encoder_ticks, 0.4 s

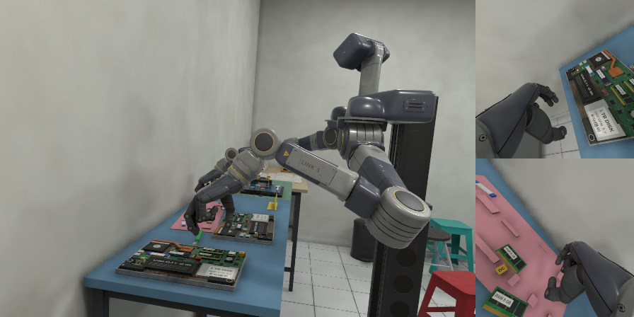R joints 49 76 -94 58 90 -44 -16, 645 -309 41, -1 1 -100, 93 37 0, 16, tips 17 25 107, 17 68 108, 6 43 74, -10 41 66, -21 39 60. L joints 93 65 -74 109 57 -77 19, 434 426 152, 0 0 -100, -98 -20 0, 52, tips 15 -13 124, 24 -80 125, 7 -80 125, -10 -40 66, -22 -39 60. Torso joints 604. Base. Camera 259 1136 404, 17 -98 -11, -98 -18 7
2602,2911,981,2710,3071,1553,1871,16,17,25,107,17,68,108,6,43,74,-10,41,66,-21,39,60,3103,2786,1206,3288,2702,1172,2266,52,15,-13,124,24,-80,125,7,-80,125,-10,-40,66,-22,-39,60,604,0,0,2048

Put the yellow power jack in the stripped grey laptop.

2577,2874,1066,2650,3236,1383,1410,13,17,25,107,17,65,108,6,43,74,-10,41,66,-21,39,60,3104,2784,1204,3288,2700,1173,2265,52,15,-13,124,24,-80,125,7,-80,125,-10,-40,66,-21,-39,60,605,0,0,2048
